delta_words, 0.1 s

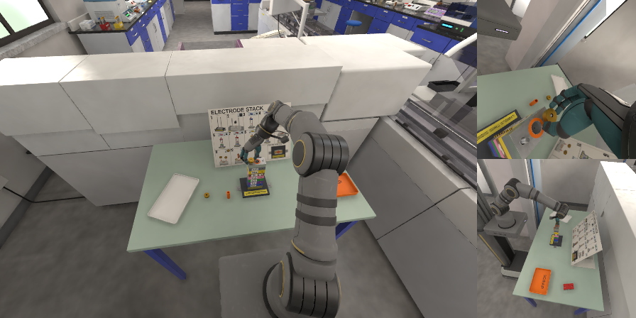R 50 555 498, 1 100 1, -92 1 -40, 24, tips 13 20 104, 21 58 106, 5 56 105. Base. Head -8 48. Camera 762, 0 74 67, 100 0 0

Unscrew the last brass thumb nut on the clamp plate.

R right 1 cw 35 open 2t500499500i500501500m500501500 B500500500
